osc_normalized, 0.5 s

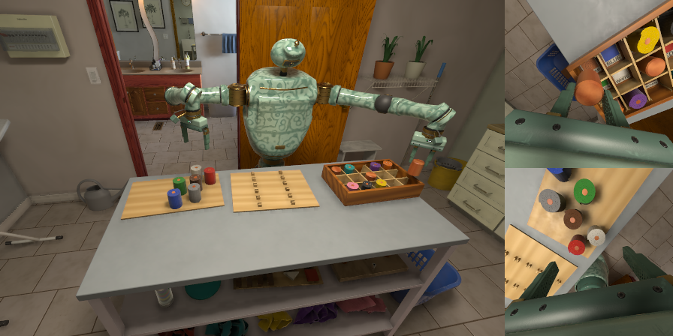R 371 -450 1033, -1 0 -100, -65 -76 1, 110. L 577 496 991, 0 0 -100, -68 -73 0, 46. Base. Camera 1324 -370 1492, -83 15 -53, 16 99 2

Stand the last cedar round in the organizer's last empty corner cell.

[0.000, 0.000, 0.000, 0.000, 0.000, 0.000, -1.00, -0.009, -0.031, -0.217, 0.000, 0.000, 0.000, 0.25, 0.000, 0.000, 0.000]
